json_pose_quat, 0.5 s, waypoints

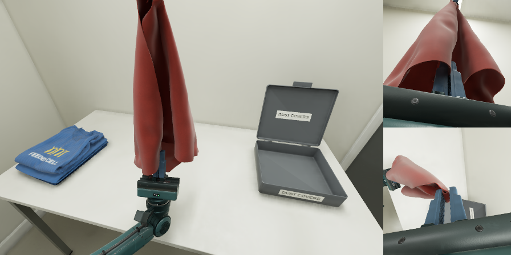R 497 -23 1496, 55 -6 -83, 79 -28 55, 11. L 469 -1 1123, 39 -14 91, -31 -95 -2, 2. Base. Head -11 34. Camera 116 -17 1450, 81 -16 -57, -20 -98 0
{"right": {"position": [0.497, -0.023, 1.496], "rotation": [0.197, 0.772, 0.565, 0.214], "gripper": 0.011}, "left": {"position": [0.469, -0.001, 1.123], "rotation": [0.152, 0.210, -0.042, 0.965], "gripper": 0.002}, "base": [0.000, 0.000, 0.000], "head": [-0.201, 0.601]}

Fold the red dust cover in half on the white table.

{"right": {"position": [0.497, -0.024, 1.496], "gripper": 0.006}, "left": {"rotation": [0.151, 0.210, -0.041, 0.965], "gripper": 0.000}, "base": [0.001, -0.080, 0.228], "head": [-0.203, 0.604]}
